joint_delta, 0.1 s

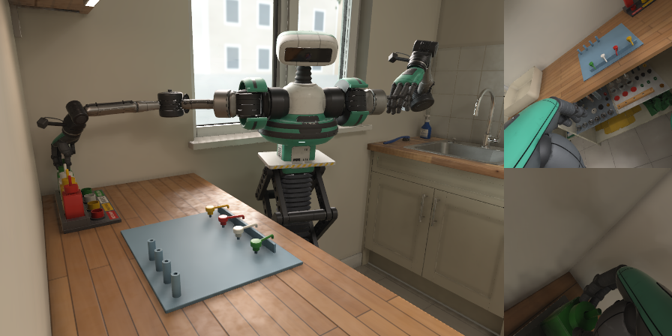R joints 95 113 -93 53 54 -81 83, 12 -883 131, 1 -1 -100, -76 -66 0, 31, tips 15 24 124, 24 69 125, 7 70 125, -10 42 57, -21 41 52. L joints 107 91 -63 129 128 -84 -15, 299 236 337, 0 0 -100, -46 89 0, 96, tips 15 12 123, 21 -106 124, 4 -106 125, -13 -107 122, -28 -104 102. Torso joints 299. Base. Camera 1295 -510 438, -94 23 -26, 23 97 0

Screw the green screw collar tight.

R500500501500500499498486t500503500i500499499m500499500r500500500l500500500 B500500500
